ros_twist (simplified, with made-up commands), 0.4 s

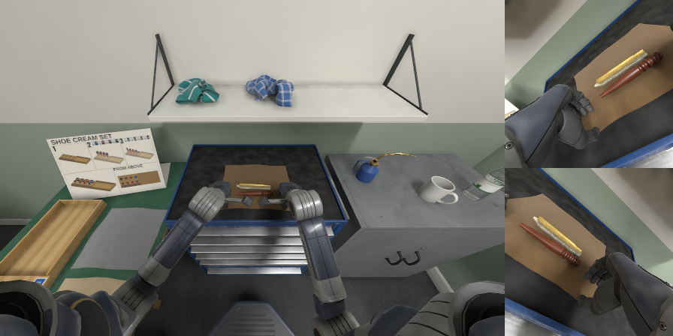R 475 -115 988, 10 0 -99, 99 0 10, 31, tips 15 24 124, 21 70 125, 4 70 125, -12 71 122, -27 72 109. L 479 100 988, 11 0 -99, -99 0 -11, 31, tips 15 -24 124, 21 -69 125, 4 -70 125, -12 -71 122, -28 -72 109. Base. Head 0 46. Camera 114 0 1550, 70 0 -72, 0 -100 0

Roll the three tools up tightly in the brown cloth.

right_twist: {linear: {x: 0.000, y: -0.003, z: -0.030}, angular: {x: 0.00, y: 0.00, z: 0.00}}
right_gripper: {position: 0.031}
right_thumb: {thumb_x: 0.000, thumb_y: 0.000, thumb_z: 0.000}
right_index: {index_x: 0.000, index_y: 0.000, index_z: 0.000}
right_middle: {middle_x: 0.000, middle_y: 0.000, middle_z: 0.000}
right_ring: {ring_x: 0.000, ring_y: 0.000, ring_z: 0.000}
right_little: {little_x: 0.000, little_y: 0.000, little_z: 0.000}
left_twist: {linear: {x: 0.000, y: 0.004, z: -0.030}, angular: {x: 0.00, y: 0.00, z: 0.00}}
left_gripper: {position: 0.031}
left_thumb: {thumb_x: 0.000, thumb_y: 0.000, thumb_z: 0.000}
left_index: {index_x: 0.000, index_y: 0.000, index_z: 0.000}
left_middle: {middle_x: 0.000, middle_y: 0.000, middle_z: 0.000}
left_ring: {ring_x: 0.000, ring_y: 0.000, ring_z: 0.000}
left_little: {little_x: 0.000, little_y: 0.000, little_z: 0.000}
cmd_vel: {linear: {x: 0.000, y: 0.000}, angular: {z: 0.000}}
head: {pan: 0.00, tilt: 0.00}
